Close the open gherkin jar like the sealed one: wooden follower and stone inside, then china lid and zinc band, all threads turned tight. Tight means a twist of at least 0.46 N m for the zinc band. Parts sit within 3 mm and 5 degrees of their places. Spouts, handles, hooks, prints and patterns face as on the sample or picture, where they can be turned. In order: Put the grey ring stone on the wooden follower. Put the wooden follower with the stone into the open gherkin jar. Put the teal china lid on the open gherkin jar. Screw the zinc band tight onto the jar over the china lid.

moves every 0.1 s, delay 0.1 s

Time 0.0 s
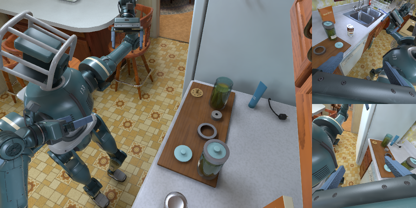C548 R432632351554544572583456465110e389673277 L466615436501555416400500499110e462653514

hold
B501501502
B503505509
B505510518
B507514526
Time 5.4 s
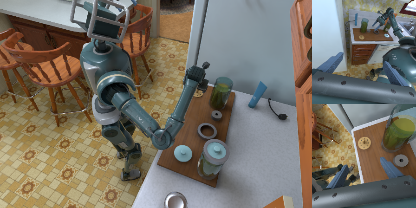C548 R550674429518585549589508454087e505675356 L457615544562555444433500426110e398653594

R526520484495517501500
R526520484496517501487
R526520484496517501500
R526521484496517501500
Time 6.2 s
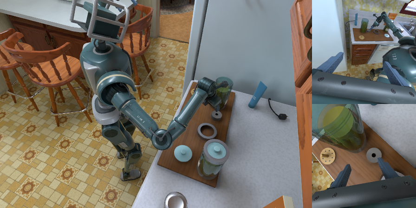C548 R573692415535590525554503416074e505677356 L457615544562555444433500426110e398653594

R515511491499510498500
R512510493499508499500
R507506496499505500500
hold
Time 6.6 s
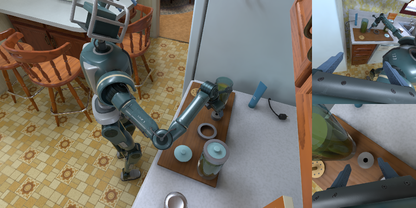C548 R579697411539590518542500409074e505679357 L457615544562555444433500426110e398653594

R500499500
hold
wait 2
R503504501
R506510502
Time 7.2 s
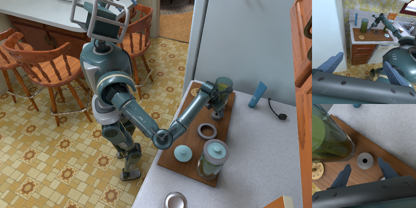C548 R579697411539590518541500409074e505679357 L457615544562555444433500426110e398653594

R508518503500500499500
R508522503
R505519501
R502514500500499500500
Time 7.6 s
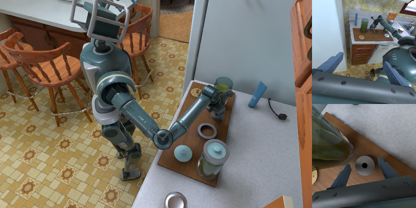C548 R582705412540590518541500409074e505681358 L457615544562555444433500426110e398653594

R500507500
hold
hold
hold
R500500500500500500477
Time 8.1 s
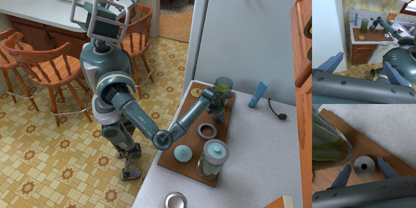C548 R583707412540590518542500409074e505682358 L457615544562555444433500426110e398653594

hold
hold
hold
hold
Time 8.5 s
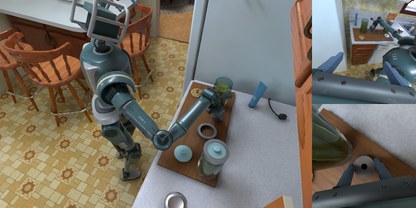C548 R583707412540590518542500409055e505682358 L457615544562555444433500426110e398653594

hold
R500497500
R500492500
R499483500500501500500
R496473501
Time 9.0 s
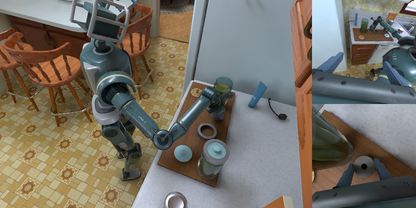C548 R582705412540590518542500409055e505682358 L458615544562555444433500426110e398653594

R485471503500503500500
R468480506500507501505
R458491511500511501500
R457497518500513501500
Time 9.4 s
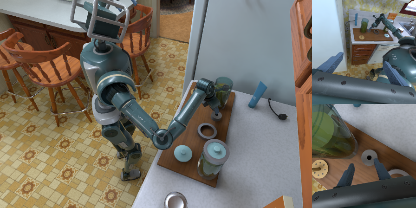C548 R573695414541590515534500406051e505679357 L457615544562555444433500426110e398653594

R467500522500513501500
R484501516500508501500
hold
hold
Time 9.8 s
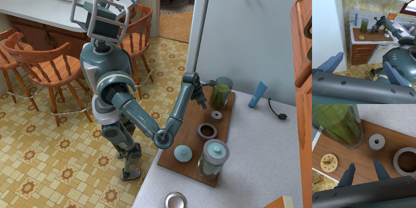C548 R562694421543590509520500402051e506680358 L457615544562555444433500426110e398653594

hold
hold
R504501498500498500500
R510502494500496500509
